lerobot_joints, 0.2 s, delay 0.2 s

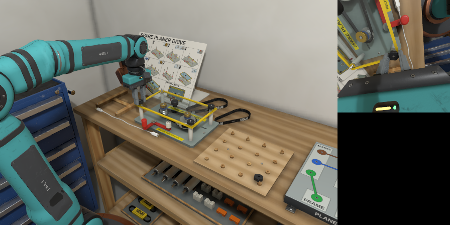R joints 2 -16 117 0 79 -75, 490 -18 101, -1 -1 -100, -96 29 0, 26. Camera -297 -589 612, 75 42 -51, 46 -89 -5
{"j1.pos": 2.2, "j2.pos": -15.8, "j3.pos": 116.6, "j4.pos": -0.3, "j5.pos": 79.4, "j6.pos": -75.0, "grip.pos": 24}

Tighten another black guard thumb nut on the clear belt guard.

{"j1.pos": 2.3, "j2.pos": -15.9, "j3.pos": 116.7, "j4.pos": -0.2, "j5.pos": 79.1, "j6.pos": -13.0, "grip.pos": 0}
